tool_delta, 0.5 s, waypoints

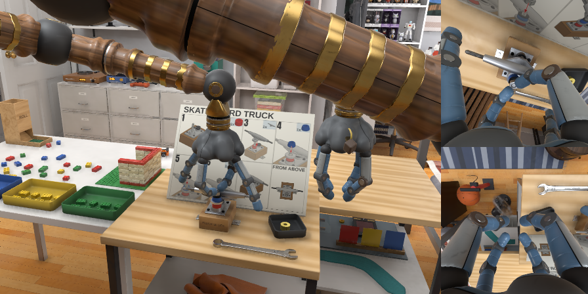R 283 384 794, 0 100 0, -52 0 86, 36, tips 0 -27 179, 28 0 179, 0 28 179, -28 0 178. L 0 448 895, 0 100 0, 62 0 79, 11, tips 0 15 162, 126 0 172, 1 -16 162, -127 0 172. Base. Camera 543, 1 34 94, 100 -2 0

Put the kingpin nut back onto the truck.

R500500500500500500501t500500500i499500500m500501500r500500500 L500499503500500543489t500498499i500500500m501504498r500500500 B500500500
